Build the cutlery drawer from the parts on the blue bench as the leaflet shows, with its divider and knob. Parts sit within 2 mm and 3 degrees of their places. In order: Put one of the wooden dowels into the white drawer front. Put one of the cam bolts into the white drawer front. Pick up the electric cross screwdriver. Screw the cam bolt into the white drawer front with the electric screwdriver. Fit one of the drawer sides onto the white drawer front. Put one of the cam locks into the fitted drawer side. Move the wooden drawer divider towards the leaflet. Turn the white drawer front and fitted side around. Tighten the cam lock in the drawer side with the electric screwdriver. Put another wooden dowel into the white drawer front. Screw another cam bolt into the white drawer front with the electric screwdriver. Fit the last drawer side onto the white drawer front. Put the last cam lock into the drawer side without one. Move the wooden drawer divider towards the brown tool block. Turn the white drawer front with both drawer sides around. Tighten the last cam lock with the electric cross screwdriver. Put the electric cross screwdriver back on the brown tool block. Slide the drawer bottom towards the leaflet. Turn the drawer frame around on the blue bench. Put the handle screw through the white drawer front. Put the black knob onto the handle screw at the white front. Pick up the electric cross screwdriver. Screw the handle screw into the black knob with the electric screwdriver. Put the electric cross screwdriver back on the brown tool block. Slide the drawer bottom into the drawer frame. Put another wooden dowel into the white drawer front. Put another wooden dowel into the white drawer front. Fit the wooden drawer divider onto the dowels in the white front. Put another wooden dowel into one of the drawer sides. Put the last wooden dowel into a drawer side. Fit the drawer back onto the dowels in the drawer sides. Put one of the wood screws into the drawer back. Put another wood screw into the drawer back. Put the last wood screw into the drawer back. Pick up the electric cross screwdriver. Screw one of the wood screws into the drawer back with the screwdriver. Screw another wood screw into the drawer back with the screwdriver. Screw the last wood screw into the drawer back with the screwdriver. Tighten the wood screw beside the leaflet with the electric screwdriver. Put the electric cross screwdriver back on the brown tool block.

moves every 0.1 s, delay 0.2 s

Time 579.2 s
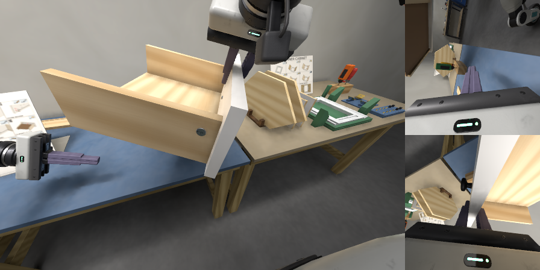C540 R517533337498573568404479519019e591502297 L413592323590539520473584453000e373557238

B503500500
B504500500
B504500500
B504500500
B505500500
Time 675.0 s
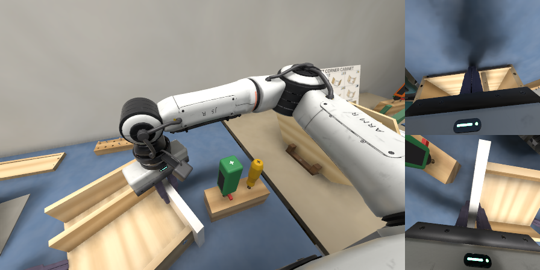C540 R476602297503600502425503433019e546531316 L415619262544580540433500575000e376544163

hold
hold
R500498500 L500500499
R500487500 L494501494e506504491
R499476500 L487501489
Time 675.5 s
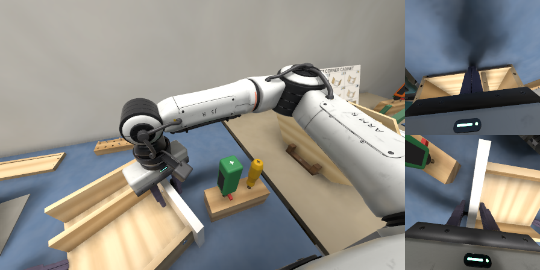C540 R476602297503600502425503433044e546531316 L415619262545580540433500575000e377544163

R498469499 L485500487
R498468499 L487501488
R499470499 L492501493
R499474499
R500485499
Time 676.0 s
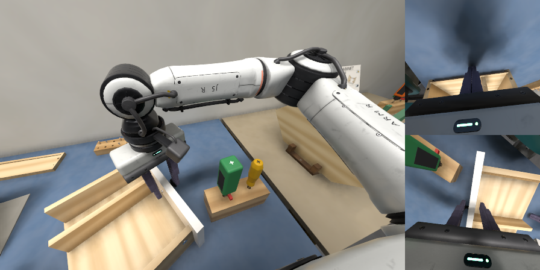C540 R475587296502600502425503434044e546523315 L409619256545580540433500574000e381545157

R500496500 L500500500
R500500500
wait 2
L499500501500501501500
L496500504500503502500
L491499509501506504500
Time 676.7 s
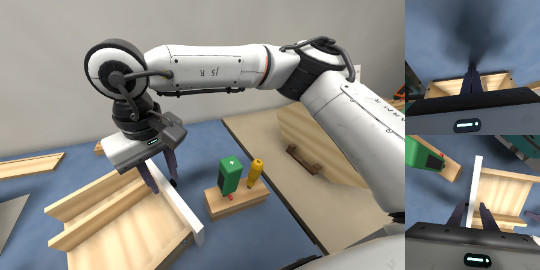C540 R475583296503600502425503433044e546521314 L409619256544580540434500575000e381545157

L486498513501509507500
L482496518501512510500
L479493525502514512500
L477490531502515514500
L476485536502516515500
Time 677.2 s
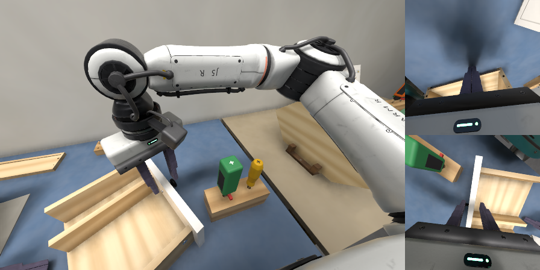C540 R475583296503600502425503433044e546521314 L401617265539586534450489586000e373545169

L476479541503517516500
L478473545503518517500
L482468547503517518500
L486464548504516518500e494486550
L491460548504516517500e498480550
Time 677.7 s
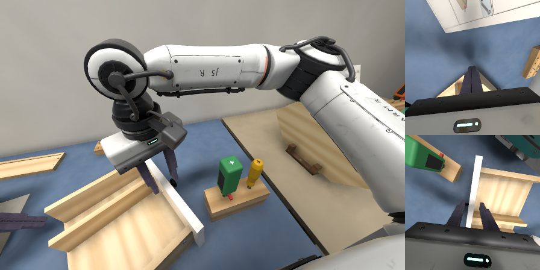C540 R475583296503600502425503433044e546521314 L389604288522594528486475596000e365542195

L496457545503515515500e501481547
L500458541503512514500
L504461536503511513500
L506464530503509511500
L508469524502508509500
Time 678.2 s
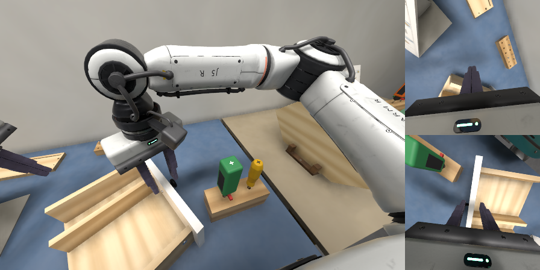C540 R475583296503600502425503433044e546521314 L387582312503595531520470593000e366532220

L507475518502506507500
L506482512501504505500
L503490507501502503500
hold
hold
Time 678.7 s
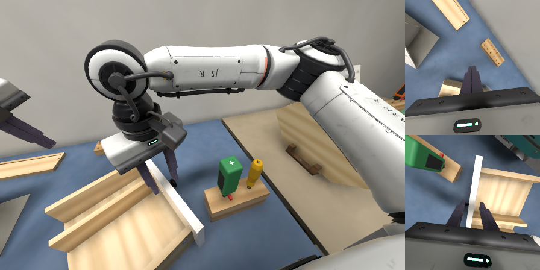C540 R475583296503600502425503433044e546521314 L391570321495594533533470590000e370526230

hold
L498507509501504503520
L495515520502508507500
L493520527502511510500
L492521531503512511500
L492522532503512511500
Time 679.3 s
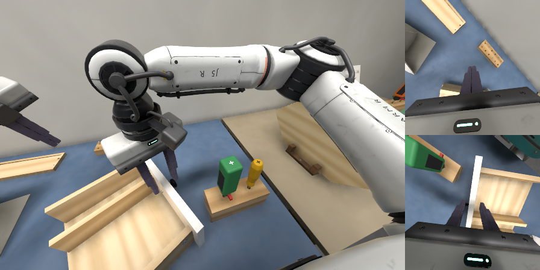C540 R475583296503600502425503434044e546521314 L389574326491593536542471586001e372528234

L491523532503512512500
L491523532503513512500
L492522532503513512500
L491523532502512512500
L491522533502512513500
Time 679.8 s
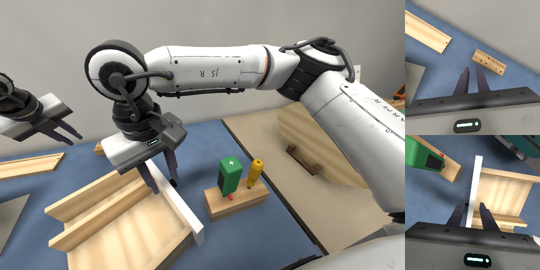C540 R475583296503600502425503434044e546521314 L385587344481588543566479572020e376532244

L491522533502512513500
L492521531502511513500
L493519527502509511500
L495514521502508509500
L497507512
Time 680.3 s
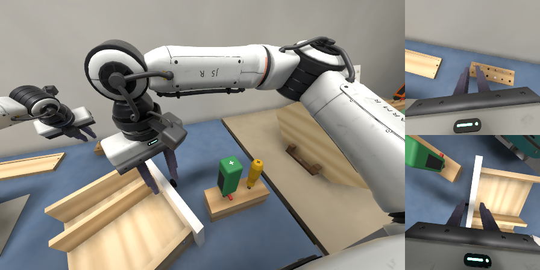C540 R475583296503600502425503433044e546521314 L381599361471581550583495555020e383538255

hold
L500500500
L500500500500500500500
hold
hold
